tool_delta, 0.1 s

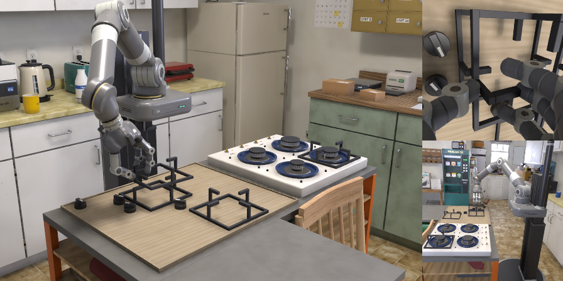R -235 521 1373, 30 91 29, 65 -42 63, 41, tips 0 -26 174, 30 17 175, 0 38 180, -30 17 175. Base. Camera 645, 0 30 96, 100 0 0

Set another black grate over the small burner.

R490529487499500500485t500517495i500499500m500474493r500500500
